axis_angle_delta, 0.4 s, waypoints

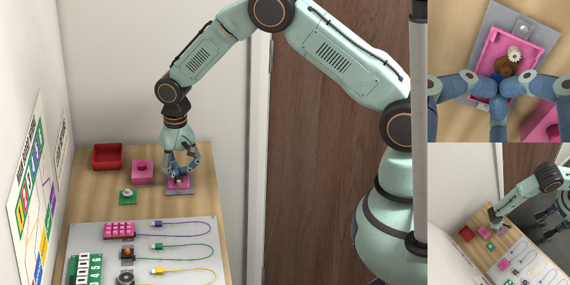R 526 -30 25, -1 -1 -100, 96 28 -1, 4, tips 0 -10 132, 8 5 133, -8 5 132. Base. Camera -68 1396 1050, 28 -81 -52, -95 -32 -1

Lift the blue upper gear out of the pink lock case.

position: 0.0 0.0 0.2; gripper: 0.0; thumb: 0.0 0.5 -0.3; index: -0.7 -0.4 -0.5; middle: 0.7 -0.4 -0.5
base: 0.0 0.0 0.0
